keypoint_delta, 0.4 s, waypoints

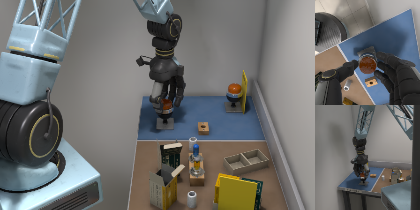R 10 717 1213, -1 100 0, 49 1 87, 52, tips 0 -38 176, 30 32 178, 0 38 178, -30 31 178. Camera 803, -1 51 86, 100 2 0

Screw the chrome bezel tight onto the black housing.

R499502502480501550522501444t500506499i500500500m500492499r500500500
